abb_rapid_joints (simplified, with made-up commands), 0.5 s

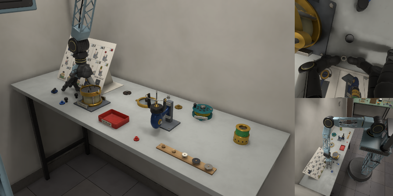R joints -10 86 22 91 -80 22 -14, 588 279 8, 0 0 -100, -26 97 0, 19, tips 0 -22 158, 30 124 157, 0 20 160, -30 125 157. Torso joints 872. Base. Camera -221 -830 619, 70 56 -44, 63 -78 0
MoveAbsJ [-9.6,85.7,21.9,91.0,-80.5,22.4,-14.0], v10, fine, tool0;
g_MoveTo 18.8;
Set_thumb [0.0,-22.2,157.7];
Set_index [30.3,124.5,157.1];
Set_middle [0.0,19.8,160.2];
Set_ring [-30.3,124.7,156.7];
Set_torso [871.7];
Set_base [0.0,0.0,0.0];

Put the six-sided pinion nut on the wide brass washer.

g_MoveTo 6.1;
Set_thumb [0.0,-18.1,157.5];
Set_index [30.3,124.1,157.0];
Set_middle [0.0,12.1,160.2];
Set_ring [-30.3,124.2,157.2];
Set_base [0.2,0.0,0.0];
